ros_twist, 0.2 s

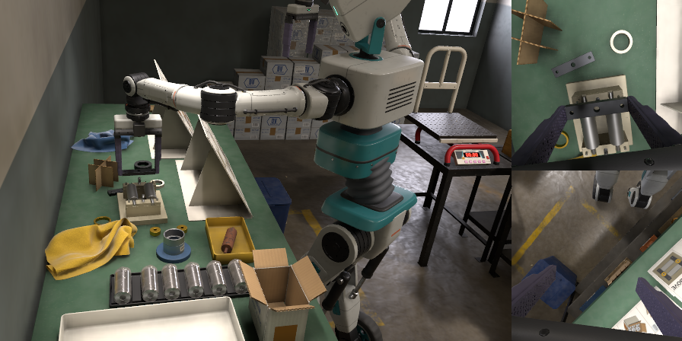R 420 -133 397, 0 0 -100, 0 100 0, 128. L 443 554 111, 0 0 -100, -51 -86 0, 96. Base. Camera -660 1343 769, 58 -70 -43, -74 -67 9

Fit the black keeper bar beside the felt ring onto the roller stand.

right_twist: {linear: {x: 0.000, y: 0.000, z: 0.000}, angular: {x: 0.00, y: 0.00, z: 0.00}}
right_gripper: {position: 0.128}
left_twist: {linear: {x: -0.001, y: -0.008, z: -0.036}, angular: {x: 0.00, y: 0.00, z: 0.02}}
left_gripper: {position: 0.086}
cmd_vel: {linear: {x: 0.000, y: 0.000}, angular: {z: 0.00}}
